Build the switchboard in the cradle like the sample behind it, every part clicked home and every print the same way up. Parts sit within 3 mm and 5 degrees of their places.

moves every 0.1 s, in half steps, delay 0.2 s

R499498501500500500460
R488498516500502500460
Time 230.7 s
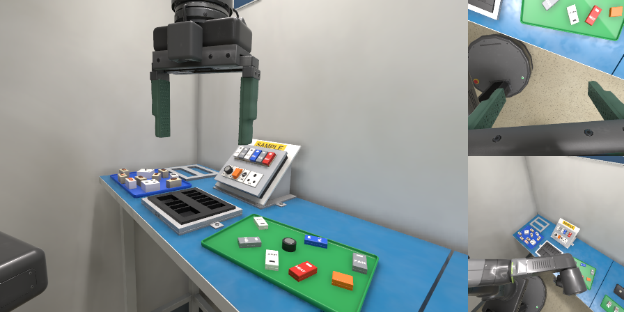C509 R491507326500600500591500459110e407410339

R475494540500504500460
R460490569500508500500
R446486594500512500460
R437484610500514500479
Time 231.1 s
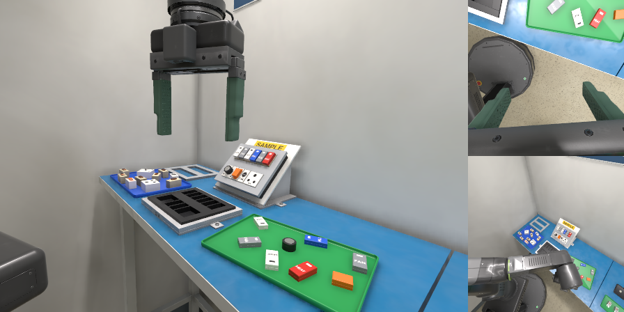C509 R488506331500600500590500457085e405409339

R434484613500514500500
R436486614501516501500
R436486614501516501500
R436486614501516501500
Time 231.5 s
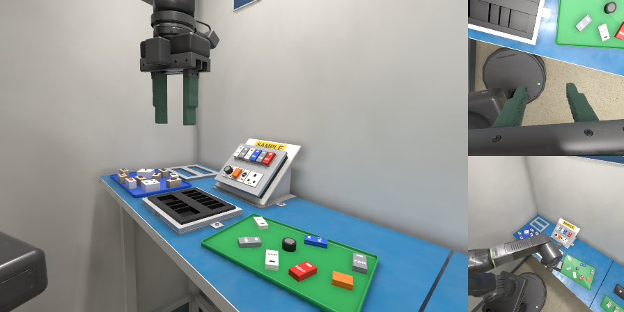C509 R476503352500600499586499449053e392407342

R434486613503516500500
R436484614503514500500
R436484614501514501500
R436486614501516501500
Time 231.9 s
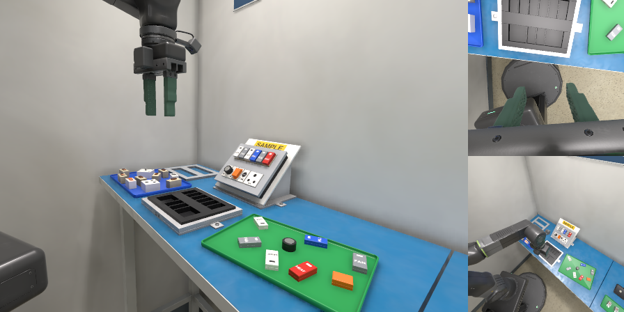C509 R461500379500600500578499438053e385407341

R436486614501516501500
R440486610501516501500
R445486601501514501500
R455490581501512501500
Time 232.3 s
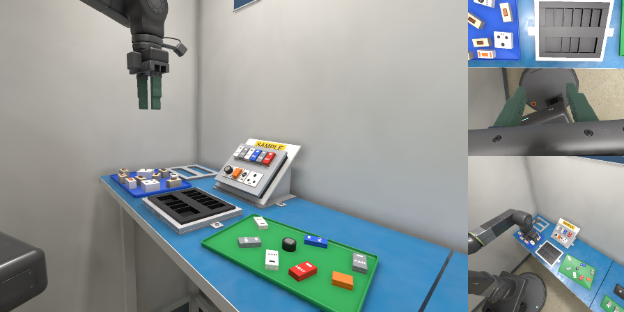C509 R448497403500600499571499430053e384407343

R468492557501510501500
R482496532
R494498513
hold
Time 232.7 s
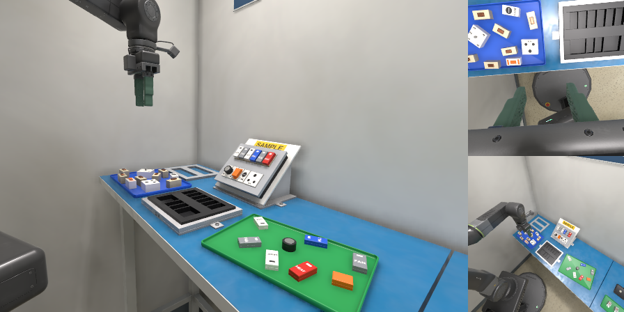C509 R439495419500600500565500424053e385407349

hold
R499502501500502500500
R498522511500506500500
R497548524500512500500
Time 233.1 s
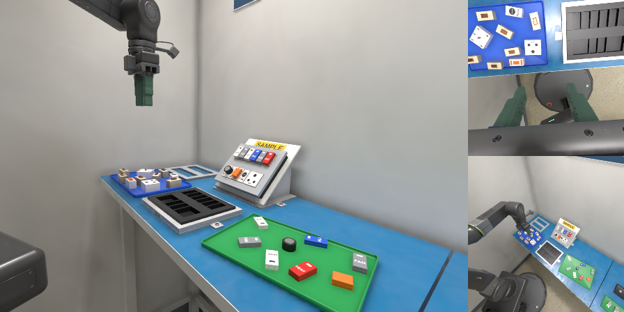C509 R439495420500600500565500424053e385407350

R495576541500520500500
R493596553500528500500
R493608558501534499500
R492610560501534499500
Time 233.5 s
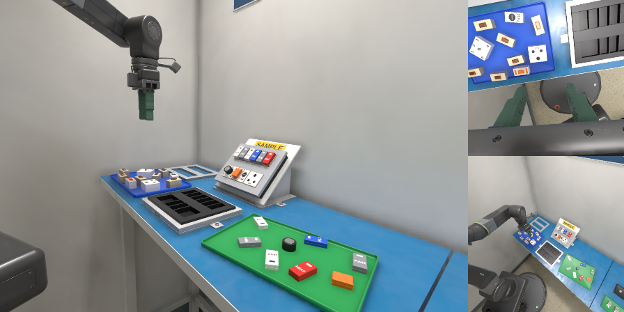C509 R438507426500600500555500417053e388409357

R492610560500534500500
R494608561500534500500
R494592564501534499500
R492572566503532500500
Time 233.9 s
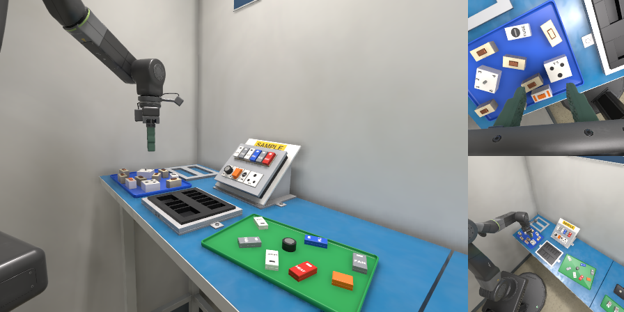C509 R437529438500600499535499406053e395415377

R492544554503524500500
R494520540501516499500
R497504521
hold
